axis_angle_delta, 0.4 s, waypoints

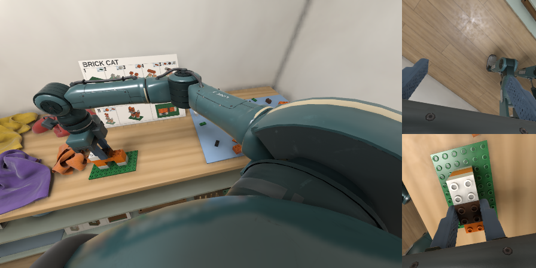R 521 -6 83, 0 0 -100, 86 -51 1, 31. L 336 469 225, 0 0 -100, 0 -100 0, 110. Base. Head -44 46. Camera 87 -56 463, 50 -48 -72, -69 -72 0

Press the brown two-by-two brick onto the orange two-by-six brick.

right position: -0.1 -0.1 0.0; gripper: 4.1
left position: 0.0 0.0 0.0
base: 0.0 0.0 0.0
head: 0.1 0.0
